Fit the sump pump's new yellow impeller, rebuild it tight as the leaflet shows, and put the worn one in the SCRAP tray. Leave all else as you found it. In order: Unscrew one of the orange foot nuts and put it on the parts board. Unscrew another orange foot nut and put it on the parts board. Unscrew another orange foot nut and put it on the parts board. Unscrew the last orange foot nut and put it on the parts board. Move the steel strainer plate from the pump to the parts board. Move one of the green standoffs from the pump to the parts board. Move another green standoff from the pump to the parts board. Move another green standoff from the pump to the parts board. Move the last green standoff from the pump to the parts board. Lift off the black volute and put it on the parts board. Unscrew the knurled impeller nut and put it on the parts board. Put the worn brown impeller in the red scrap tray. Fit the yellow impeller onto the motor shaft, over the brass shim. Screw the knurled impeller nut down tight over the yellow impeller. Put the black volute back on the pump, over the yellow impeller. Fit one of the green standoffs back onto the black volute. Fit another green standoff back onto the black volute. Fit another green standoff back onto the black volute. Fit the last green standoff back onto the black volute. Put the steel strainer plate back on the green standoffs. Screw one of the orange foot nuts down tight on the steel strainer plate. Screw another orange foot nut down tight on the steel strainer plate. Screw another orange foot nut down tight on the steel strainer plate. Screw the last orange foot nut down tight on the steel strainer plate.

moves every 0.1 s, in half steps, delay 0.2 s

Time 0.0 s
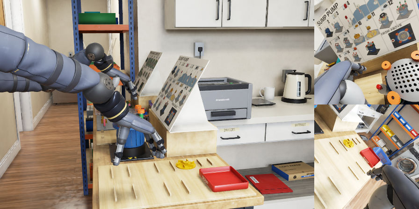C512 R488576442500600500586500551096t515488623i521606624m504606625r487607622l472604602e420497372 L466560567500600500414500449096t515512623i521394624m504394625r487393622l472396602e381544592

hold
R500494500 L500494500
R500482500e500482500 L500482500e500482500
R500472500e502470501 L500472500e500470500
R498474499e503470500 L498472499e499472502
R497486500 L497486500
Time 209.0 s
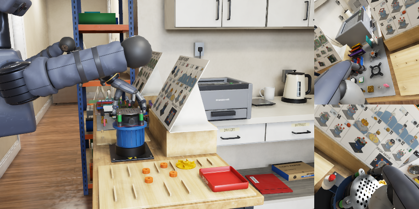C512 R474569548500600500598500519096t513494624i522608623m504603626r487603623l478539558e487509472 L423553627500600500415500448096t515512623i521394624m504394625r487393622l472396602e332538638

Rt500517501i500494502r500496500
Rt499523501i500493502
Rt499523500
Rt499523500m501490501
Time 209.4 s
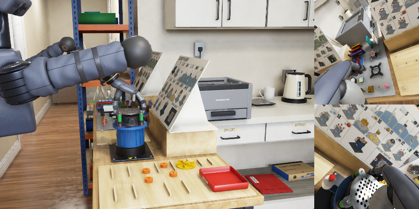C512 R474569548500600500598500519090t515498624i522603625m503603626r487600622l478539558e487509472 L423553627500600500415500448096t515512623i521394624m504394625r487393622l472396602e332538638

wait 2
R500496500
R502494501
R502490501
R500488500
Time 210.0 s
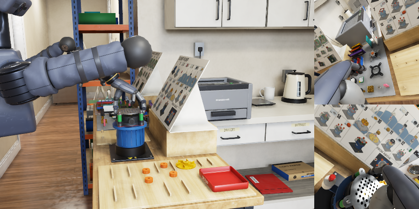C512 R474569548500600500598500519089t515499624i522603624m503603626r487601622l478539558e487509472 L423553627500600500415500448096t515512623i521394624m504394625r487393622l472396602e332538638

R500490500
hold
hold
hold
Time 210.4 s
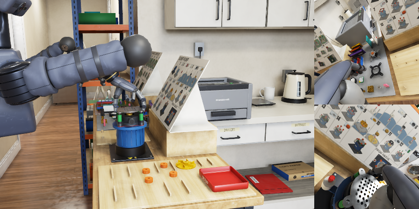C512 R474567548500600500598500519089t514499624i522603625m503603626r487601622l478539558e487508472 L423553627500600500415500448096t515512623i521394624m504394625r487393622l472396602e332538638

R500478500
R500458500
R503460497500498500500
R506470490497492500500
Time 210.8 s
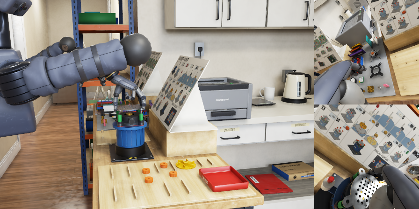C512 R474562548500600500598500519089t515499624i522603624m503603626r487601622l478539558e486506471 L423553627500600500415500448096t515512623i521394624m504394625r487393622l472396602e332538638

R520478470499482502500e501490443
R533480452500476500500
R530488449500478500500
R522494461500482500500
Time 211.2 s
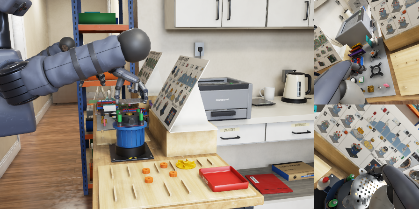C512 R478557542500600499595500530089t515499624i522603624m503603626r487601622l478539558e487505460 L423553627500600500415500448096t515512623i521394624m504394625r487393622l472396602e332538638

R519498469500482500500
R518500463500480500500
R524504434500466500500
R529508404502452501500
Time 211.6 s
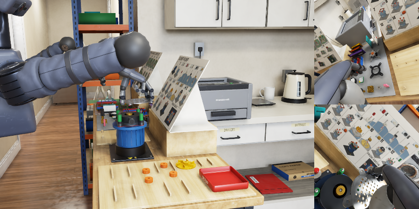C512 R483557532500600499588501547089t515499624i522603624m503603626r487601622l478539558e486508445 L423553627500600500415500448096t515512623i521394624m504394625r487393622l472396602e332538638

R516518385502440501500
R496532381500434500500
R470554396500430500500
R452572415499430502500
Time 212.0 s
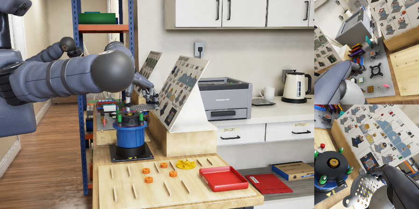C512 R485561510499600500563501578089t515499624i522603624m503603626r487601622l478539558e472521411 L423553626500600500415500448096t515512623i521394624m504394625r487393622l472396602e332538638

R444588437499432502500
R447602455499434502500
R459610471500440500500
R473608482500448500500
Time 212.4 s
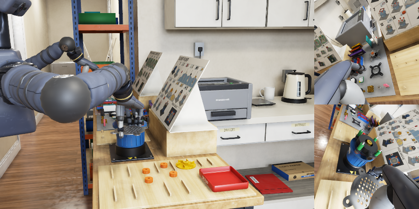C512 R472583495499600499511501599089t515499624i522603624m503603626r487601622l478539558e456529394 L423553627500600500415500448096t515512623i521394624m504394625r487393622l472396602e332538638

R485586490500460500500
R493560496500472500500
R498540499500484500500
R498530499
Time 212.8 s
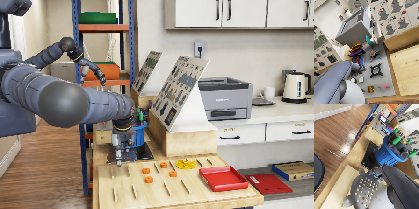C512 R469600493499600499485501599089t515499624i522603624m503603626r487601622l478539558e458531396 L423553627500600500415500448096t515512623i521394624m504394625r487393622l472396602e332538638

R498526499
R500524500500500500500
R500516500
hold
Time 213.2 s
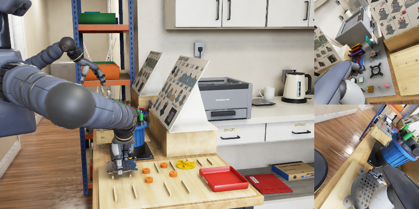C512 R469606493499600499482501598089t515499624i522603624m503603626r487601622l478539558e460532397 L423553627500600500415500448096t515512623i521394624m504394625r487393622l472396602e332538638

hold
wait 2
Rt501500501i501508497m500507499r500505499
Rt505497501i501509497m500510498r500508498
Rt507501502i501509497m500510498r499509497
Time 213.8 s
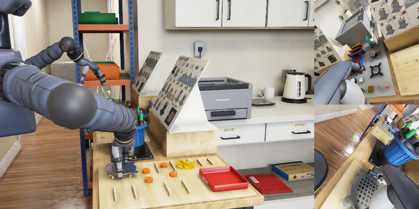C512 R469607493499600499482501598091t515499624i522605624m503605626r486603622l478539558e460532397 L423553627500600500415500448096t515512623i521394624m504394625r487393622l472396602e332538638

Rt505498500i500506497m500507498r499506498
Rt498490498i499501500m500501500r500502500
Rt495488497m501497501r501500501
Ri499499501
